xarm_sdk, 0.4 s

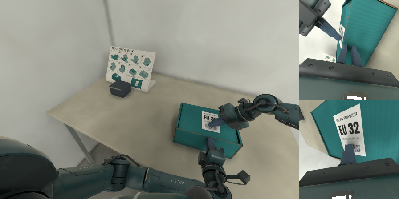R 542 -119 127, 9 57 -82, 4 -82 -57, 0. L 462 -115 98, 98 0 -21, -21 -1 -98, 14. Base. Head 19 39. Camera 110 29 562, 73 26 -63, 33 -94 0
right.set_servo_cartesian([542.1, -118.9, 127.5, -145.3, -5.7, -0.9])
right.set_gripper_position(0)
left.set_servo_cartesian([462.2, -115.1, 98.4, -101.9, -0.5, -89.7])
left.set_gripper_position(109)
base.move(0.0, 0.0, 0.0)
head.move(19.5, 38.9)

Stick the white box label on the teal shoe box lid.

right.set_servo_cartesian([538.2, -118.7, 134.8, -145.9, -5.3, -0.8])
right.set_gripper_position(309)
left.set_servo_cartesian([456.5, -114.0, 103.4, -101.9, -0.5, -89.7])
left.set_gripper_position(418)
base.move(-0.1, 0.0, 0.0)
